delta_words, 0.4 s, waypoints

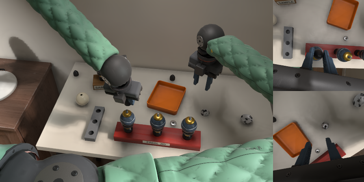R 227 761 776, 0 100 0, 76 0 -65, 39. L -47 731 672, 11 94 32, 95 0 -31, 24. Base. Camera 913, -2 71 70, 100 2 0

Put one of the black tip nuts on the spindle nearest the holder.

R up 1 tipaway 0 L down 2 away 2 close 10 B500500500
